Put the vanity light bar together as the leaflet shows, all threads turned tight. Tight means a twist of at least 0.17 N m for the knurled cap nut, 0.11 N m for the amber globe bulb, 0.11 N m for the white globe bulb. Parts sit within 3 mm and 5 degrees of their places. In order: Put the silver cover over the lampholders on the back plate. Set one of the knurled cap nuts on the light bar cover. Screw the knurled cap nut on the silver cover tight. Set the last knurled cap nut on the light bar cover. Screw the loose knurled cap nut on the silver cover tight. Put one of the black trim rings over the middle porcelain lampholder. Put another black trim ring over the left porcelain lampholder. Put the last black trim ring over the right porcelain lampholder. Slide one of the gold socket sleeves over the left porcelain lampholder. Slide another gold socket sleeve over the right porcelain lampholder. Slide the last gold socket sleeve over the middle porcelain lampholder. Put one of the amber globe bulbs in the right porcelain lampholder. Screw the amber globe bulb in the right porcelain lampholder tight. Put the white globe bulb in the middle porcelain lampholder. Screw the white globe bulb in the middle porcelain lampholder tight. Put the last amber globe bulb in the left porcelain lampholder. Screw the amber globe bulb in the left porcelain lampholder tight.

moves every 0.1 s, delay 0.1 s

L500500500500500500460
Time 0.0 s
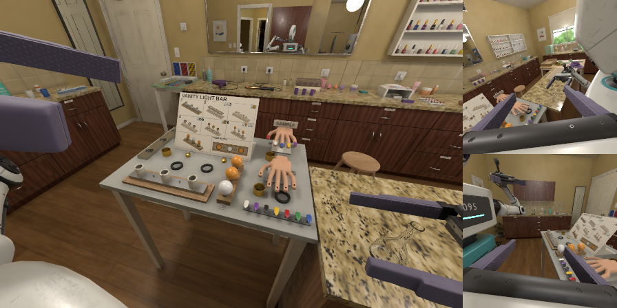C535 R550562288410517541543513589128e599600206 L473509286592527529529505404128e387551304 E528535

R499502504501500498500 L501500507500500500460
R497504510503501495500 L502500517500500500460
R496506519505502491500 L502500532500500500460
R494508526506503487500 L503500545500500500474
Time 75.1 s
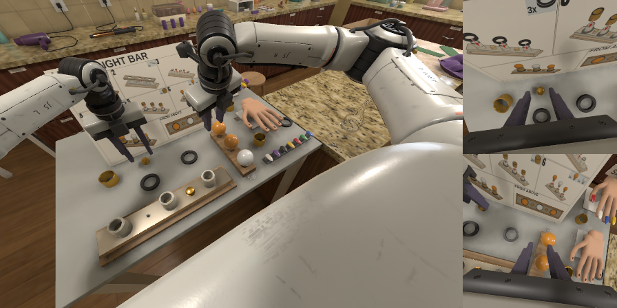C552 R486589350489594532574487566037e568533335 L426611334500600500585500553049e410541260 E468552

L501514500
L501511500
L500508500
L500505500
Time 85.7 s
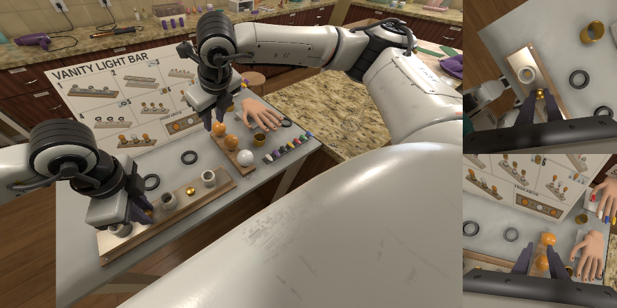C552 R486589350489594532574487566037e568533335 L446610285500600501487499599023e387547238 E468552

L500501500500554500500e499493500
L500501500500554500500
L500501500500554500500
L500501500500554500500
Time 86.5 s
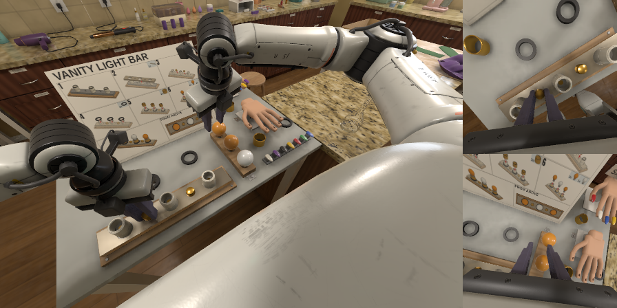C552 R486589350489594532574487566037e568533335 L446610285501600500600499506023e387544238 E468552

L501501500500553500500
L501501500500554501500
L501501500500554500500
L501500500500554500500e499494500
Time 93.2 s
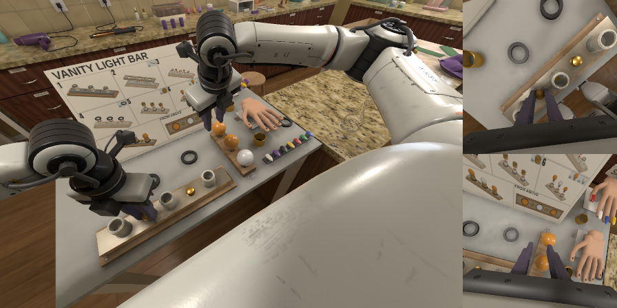C552 R486589350489594532574487566037e568533335 L446610285501600500599499487024e387543238 E468552

L501500500501554500500
L501500500500554500500
L501500500500554500500e500493501
L501500500500554500500
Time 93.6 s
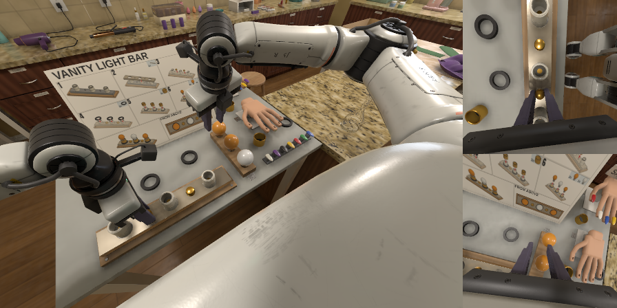C552 R486589350489594532574487566037e568533335 L446610285501600500558500418024e387542238 E468552

L501500500500554500500
L501500500501554500500
L501500500501554500500
L501500500500554500500
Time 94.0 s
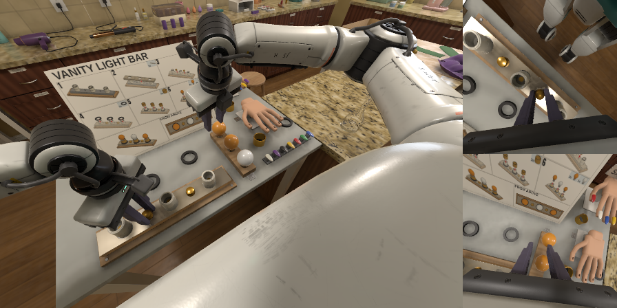C552 R486589349489594532574487566037e568533335 L446610285500600500480500402024e387540238 E468552

L501500500500554500500
L501500500500554500500
L501500500501554500500
L501500500501554500500
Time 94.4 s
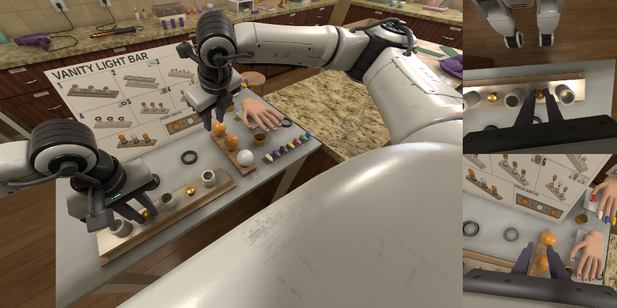C552 R486589349489594532574487566037e568533335 L446610285500600500415500448024e387540239 E468552

L501500499500554500500
L501500499500554500500e501495501
L501500499500554500500
L500500499500551500512
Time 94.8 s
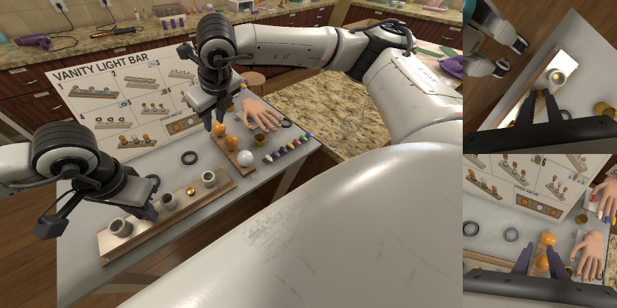C552 R486590350489594532574487566037e568533334 L446611285501600500401500517024e387539238 E468552

L500500500500534500500
hold
L500500500500483500500
L500500500500459500500
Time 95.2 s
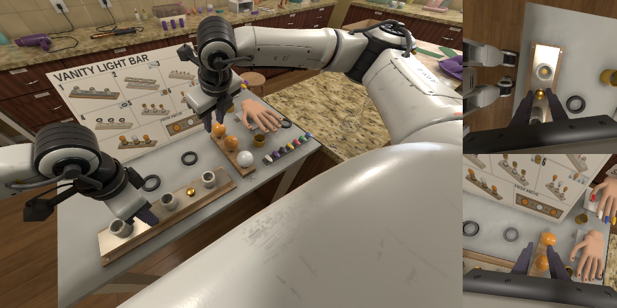C552 R486590350489594532574487566037e568534335 L446611285501600500422501563036e387539239 E468552

L500500500500448500500
L500500500500446500500
L500500500500446500500e501500501
L500500500500446500500
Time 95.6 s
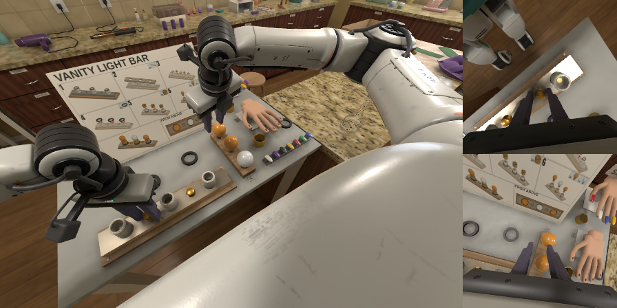C552 R486590350489594532574487566037e568534335 L446611285500600500401500487036e387541238 E468552

L500500500500446500500
L500500500500446499500
L500500500500446499500
L500500500500446500500e500499501
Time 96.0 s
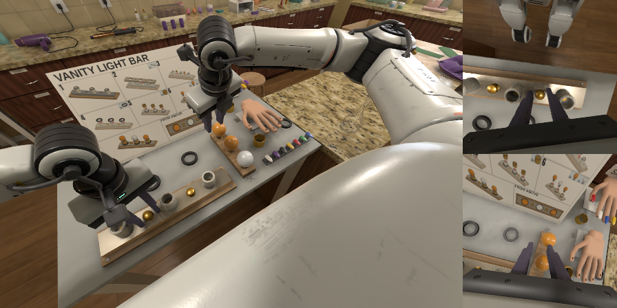C552 R486590350489594532574487566037e568534335 L446611285500600501442501418036e387541238 E468552

L500500500500446500500
L500499500499447499500
L500499500500447499500
L500501500500446500500
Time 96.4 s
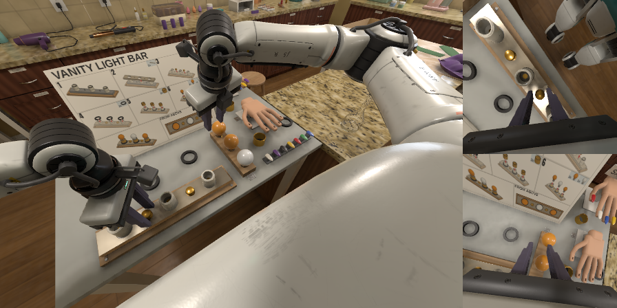C552 R486588350489594532574487566037e568533335 L446610285501600500520500402036e387540238 E468552

L500501500500446500500
L500500500500446500500
L500500499500446500500
L500500500500446500500
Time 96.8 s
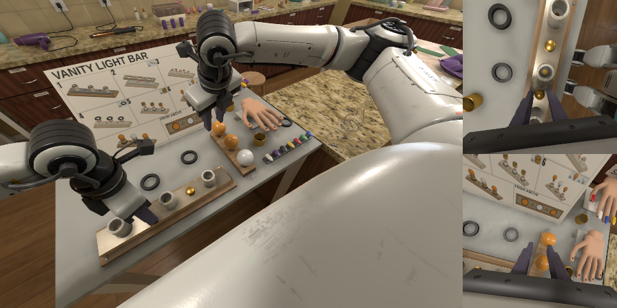C552 R486589350489594532574487566037e568533335 L446610285500600500580500440036e387542238 E468552

L500500500500446500500
L500500500500446499500
L500500500500447499500e500502499
L500500500500447500500
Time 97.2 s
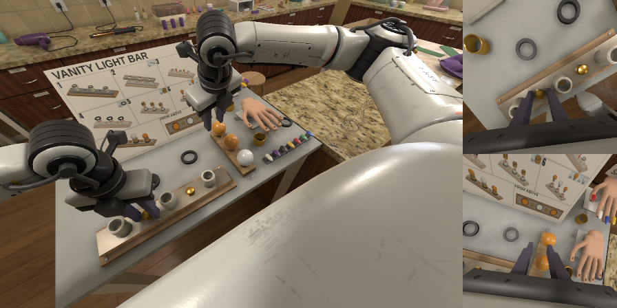C552 R486589349489594532574487566037e568533335 L446610285501600500596499527036e387544238 E468552

L500500500499446500500
L500500500499446500500
L500500500500446500500
L500500500500446500500e500501500
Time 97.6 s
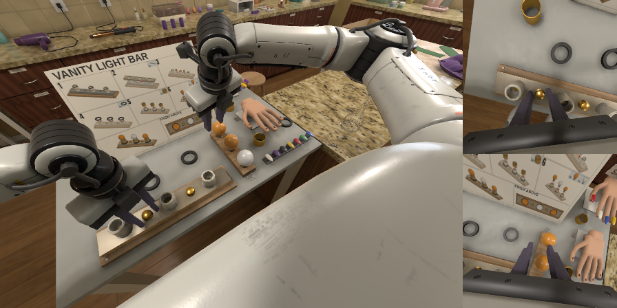C552 R486589350489594532574487566037e568533335 L446610285500600500555500584036e387546238 E468552

L500500500500446500500
L500500500500449500477
L500500500500466500500
L500500500500484500500
